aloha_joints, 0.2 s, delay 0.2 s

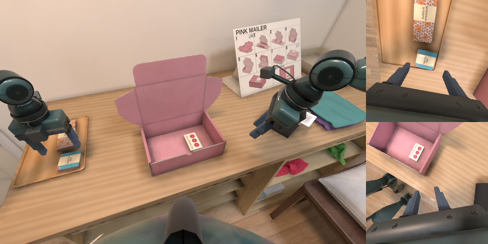R joints 110 62 -114 117 100 -59 -10, 438 -205 155, 17 33 -93, 87 -49 -1, 36. L joints 106 70 -119 106 92 -75 50, 423 366 90, 0 0 -100, 27 -96 0, 83. Torso joints 324. Base. Head 0 45. Camera 111 1 504, 71 0 -70, 0 -100 0
[1.855, 1.216, -2.080, 1.844, 1.604, -1.311, 0.868, 0.75, 1.924, 1.083, -1.993, 2.035, 1.744, -1.031, -0.175, 0.33, 0.324, 0.000, 0.000, 0.000, 0.001, 0.781]

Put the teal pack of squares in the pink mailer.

[1.837, 1.211, -2.083, 1.840, 1.590, -1.294, 0.873, 0.75, 1.924, 1.082, -1.993, 2.034, 1.745, -1.031, -0.174, 0.33, 0.323, 0.000, 0.000, 0.000, 0.001, 0.781]
